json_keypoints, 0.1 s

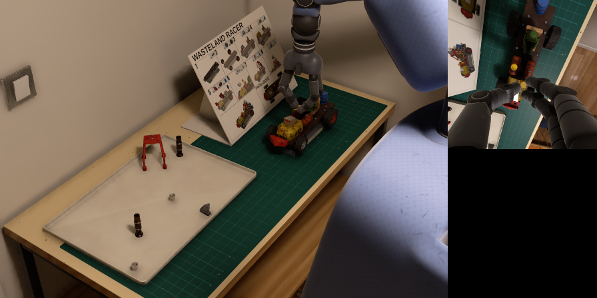R 808 -500 146, 0 1 -100, -87 -49 -1, 3, tips 0 -14 176, 15 15 178, -15 9 177. Base. Camera -299 648 1151, 63 -50 -59, -62 -78 -1
{"arm": {"points": [807.5, -500.6, 266.3, 818.2, -494.2, 146.4, 797.7, -505.7, 146.2], "thumb": [0.0, -14.3, 176.4], "index": [15.2, 14.8, 178.3], "middle": [-15.2, 8.6, 177.4]}, "base": [0.0, 0.0, 0.000]}

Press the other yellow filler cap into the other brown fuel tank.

{"arm": {"points": [805.7, -521.7, 249.6, 814.1, -516.6, 129.6, 796.9, -526.8, 129.6], "thumb": [0.0, -11.2, 175.2], "index": [15.2, 11.0, 176.7], "middle": [-15.2, 8.4, 177.4]}}
